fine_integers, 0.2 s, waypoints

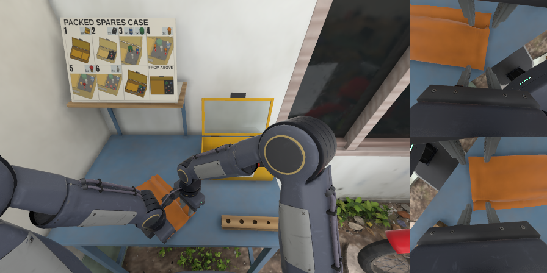R 366 69 60, -6 13 -99, 68 73 6, 32. L 292 140 60, 14 -5 -99, -68 -73 -6, 35. Base. Head 0 41. Camera 56 1 697, 75 0 -66, 0 -100 0
36625,6946,6041,-11083,-28267,-1533,3248,29223,13986,5953,-29035,11541,-2348,3482,0,0,0,11,7219

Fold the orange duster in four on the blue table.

36441,6996,4888,-11091,-28262,-1539,3248,29090,14088,4702,-29032,11548,-2347,3482,0,-18,0,6,7216
